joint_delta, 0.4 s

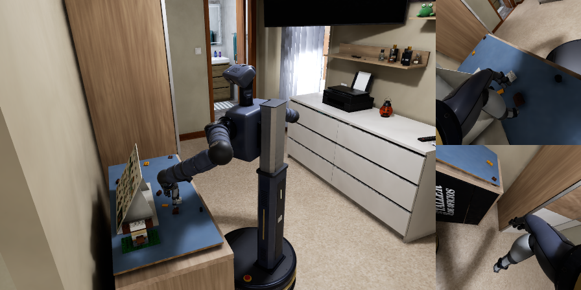R joints -21 66 29 133 78 -73 0, 388 -333 934, 0 0 -100, 86 50 0, 96, tips 15 -12 123, 21 106 124, 4 106 125, -13 107 122, -28 104 102. L joints 76 137 -110 124 125 -49 -85, 165 455 845, -1 0 -100, -68 73 0, 57, tips 15 -11 125, 24 -82 126, 6 -82 125, -10 -41 66, -21 -39 59. Torso joints 649. Base. Camera -814 1254 1681, 60 -70 -40, -77 -63 -5

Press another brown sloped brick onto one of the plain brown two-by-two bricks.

R500500499500500500500500t500500500i500500500m500500500r500500500 L515478459487489527487501t500501500i500500500m500500500r500500500l500500500
